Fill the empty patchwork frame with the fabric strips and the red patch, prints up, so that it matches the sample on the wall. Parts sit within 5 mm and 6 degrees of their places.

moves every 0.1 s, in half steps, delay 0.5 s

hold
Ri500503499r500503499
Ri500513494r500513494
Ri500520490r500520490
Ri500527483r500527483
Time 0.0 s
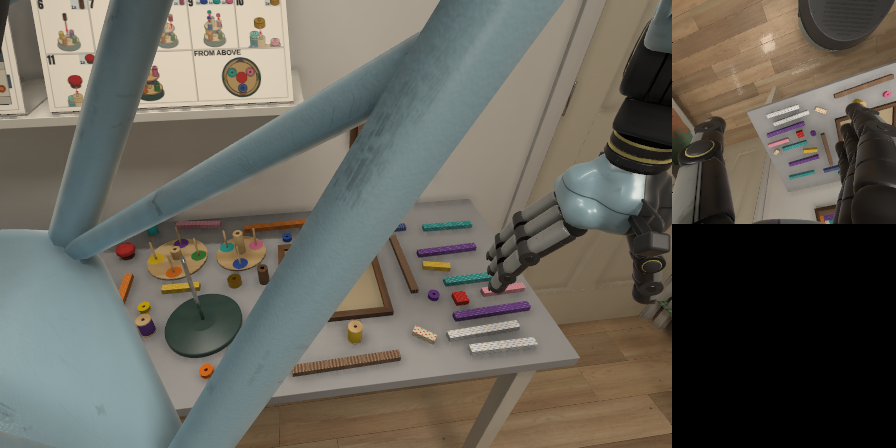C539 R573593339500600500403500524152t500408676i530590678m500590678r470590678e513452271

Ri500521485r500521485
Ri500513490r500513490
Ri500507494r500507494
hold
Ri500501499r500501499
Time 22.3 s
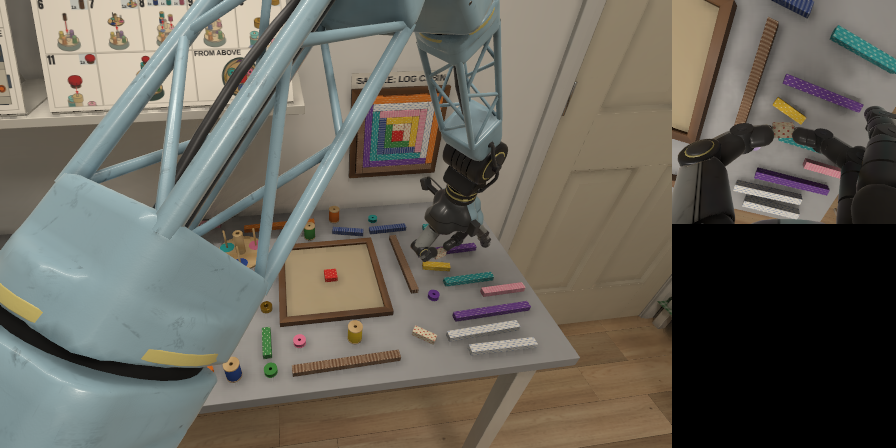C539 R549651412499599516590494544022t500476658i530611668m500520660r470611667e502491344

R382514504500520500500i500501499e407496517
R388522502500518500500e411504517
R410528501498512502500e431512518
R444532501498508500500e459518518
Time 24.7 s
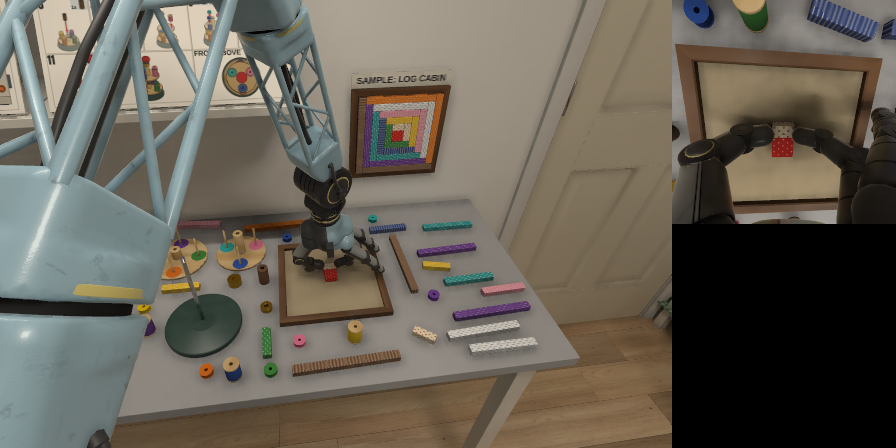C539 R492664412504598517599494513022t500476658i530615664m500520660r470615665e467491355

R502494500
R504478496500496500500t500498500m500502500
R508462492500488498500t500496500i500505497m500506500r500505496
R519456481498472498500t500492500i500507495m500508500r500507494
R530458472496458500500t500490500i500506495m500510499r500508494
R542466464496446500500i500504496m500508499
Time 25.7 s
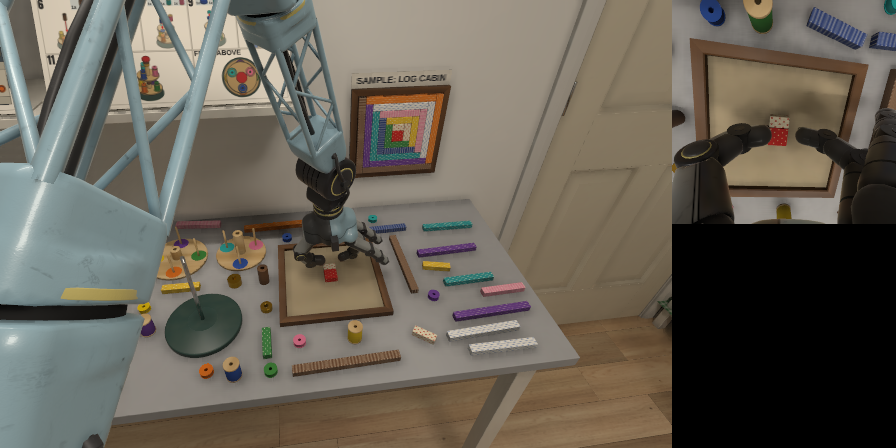C539 R495657410503598517596493528034t500470658i530621660m500527661r470620661e473484349

R546494460496436498500i500503497
R544494460496436498500i500503497
R544496458496436498500i500503497
R546498458498436498500i500503497
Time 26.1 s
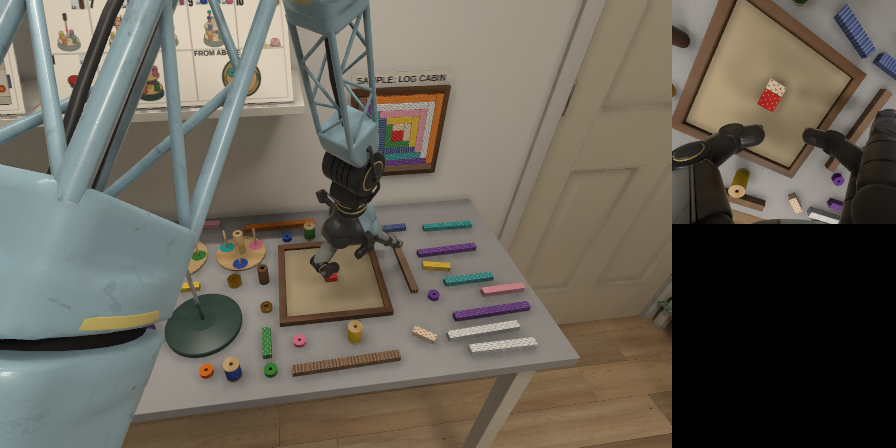C539 R504652401497599514573493568046t500464657i530620661m500533660r470624658e489480341

R544502460498436498500
R544502460500436496500
R544502458500436496500
R544504458500436496500i500506495
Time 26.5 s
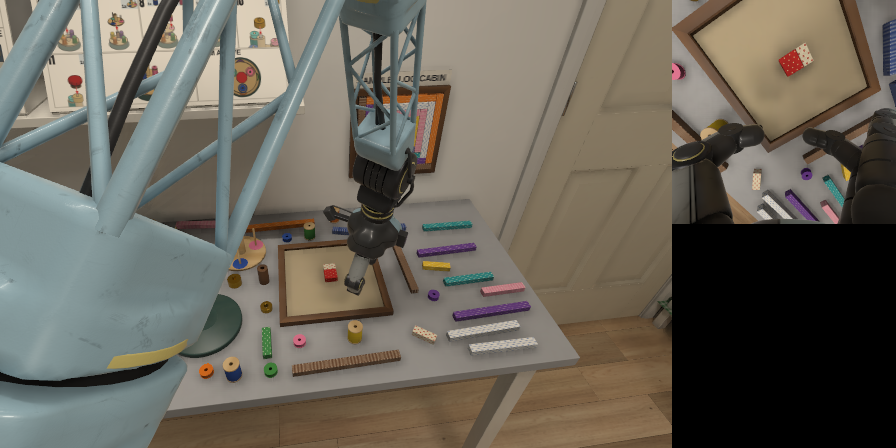C539 R514650392494599509531493595047t500464658i530618663m500533660r470623658e502479333

R544506458500436496500
R544508460502438496500
R544510458502438496500i500505496
R542518460502440496500i500505496
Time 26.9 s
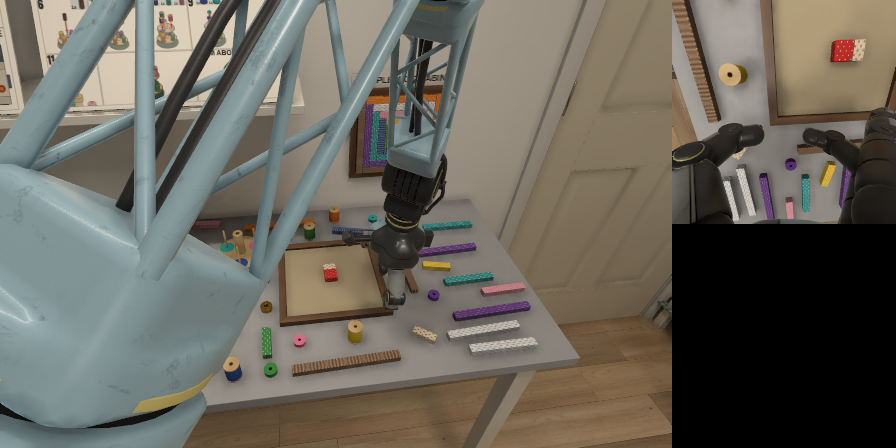C539 R524650384493600506482493598047t500464658i530616665m500533660r470623658e514480325

R538524466502446498500i500505496
R527530475502462498500i500504496
R517530485502478498500
R506520494502490500500i500503497
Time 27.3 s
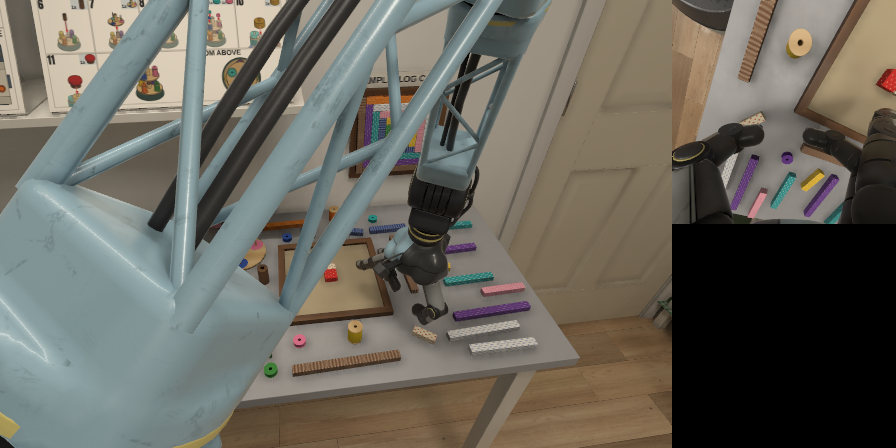C539 R534652373494600503434493574047t500464658i530619662m500533660r470623658e525481317

hold
Ri500505496
hold
R500502498i500502498
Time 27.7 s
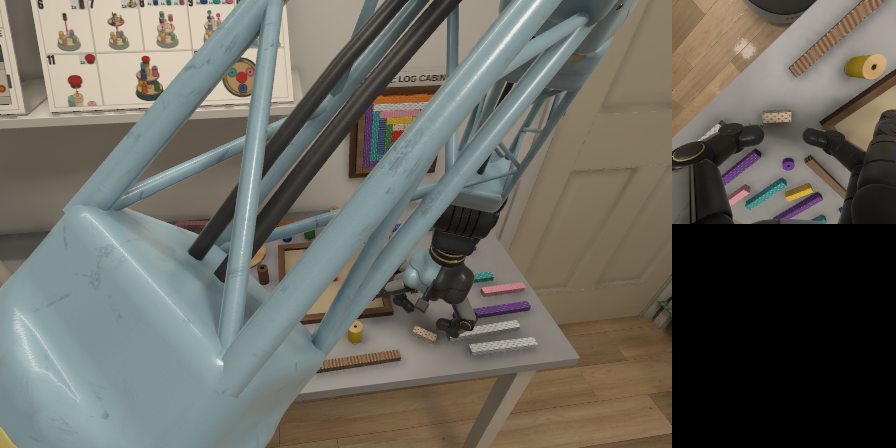C539 R540657368494600503415493552047t500464658i530622659m500533660r470623658e533486313

R500512498498500498500
R500522498
R498528500
R500526500
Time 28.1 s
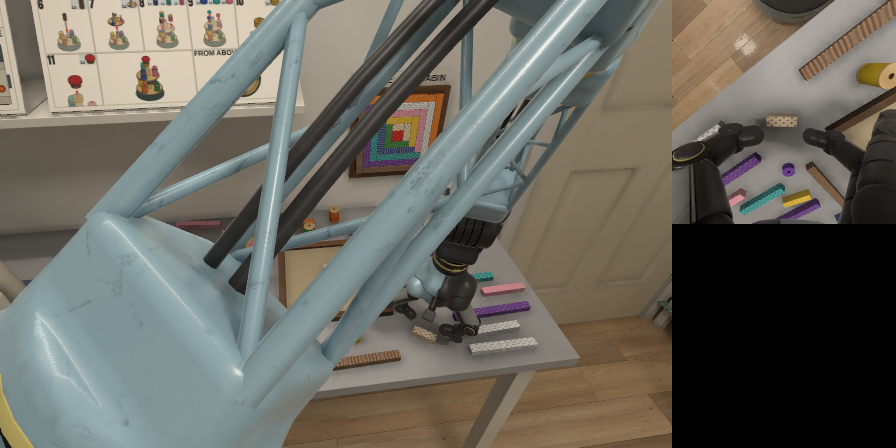C539 R541659368494600504413493550047t500464658i530625657m500533660r470623658e534487313

R500518500
R498510500
hold
R500502500
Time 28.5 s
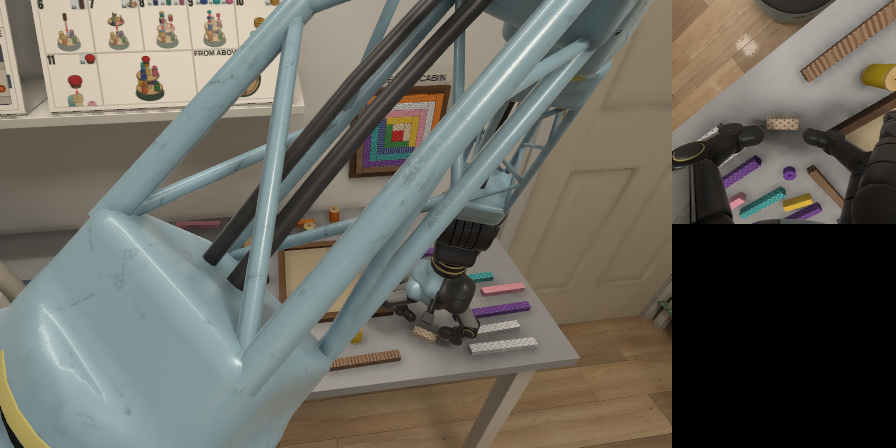C539 R541662367494600503413494550047t500464658i530625657m500533660r470623658e534489316

hold
hold
Rt500501501m500498500
Rt500504501m500495500
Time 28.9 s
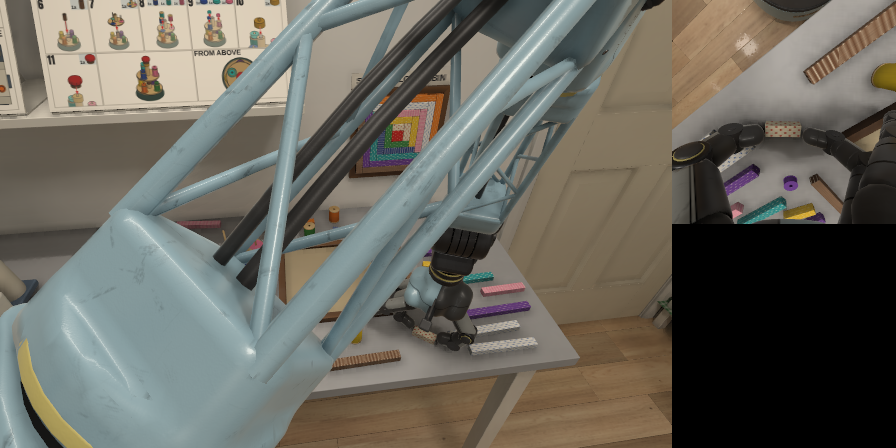C539 R541666367494600503413494550047t500464658i530625657m500533660r470623658e535491318

Rt500504500m500495500
Rm500495500
Rm500499500
Rt500503499i500498502m500496498r500500499
Rt500504499i500494505m500495498r500498502
